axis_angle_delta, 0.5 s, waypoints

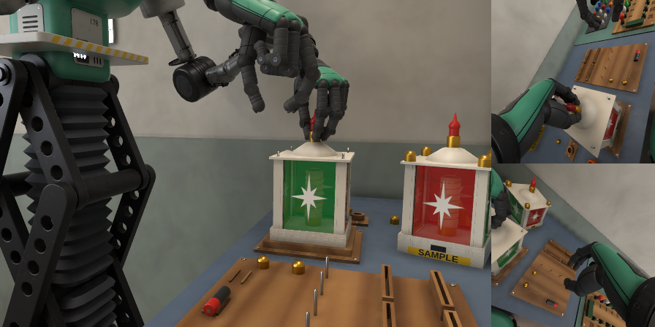R 405 -134 1042, 1 0 -100, 100 -1 1, 25, tips 15 26 124, 24 67 125, 6 67 125, -10 41 66, -22 40 59. L 422 79 996, 0 0 -100, -76 65 1, 14, tips 15 -31 125, 24 -60 126, 7 -62 126, -10 -41 66, -22 -40 59. Base. Camera 523 -604 1028, -31 94 -13, 95 31 0

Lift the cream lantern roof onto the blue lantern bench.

right gripper: 2.5; thumb: 0.0 0.0 0.0; index: 0.0 0.1 0.0; middle: 0.0 0.0 0.0; ring: 0.0 0.0 0.0; little: 0.0 0.0 0.0
left position: 0.0 0.0 0.8; gripper: 0.0; thumb: 0.1 -1.2 -0.4; index: -0.1 0.4 -0.2; middle: -0.1 0.8 -0.3; ring: 0.0 0.0 -0.5; little: 0.1 0.0 -0.3
base: 0.0 0.0 0.0
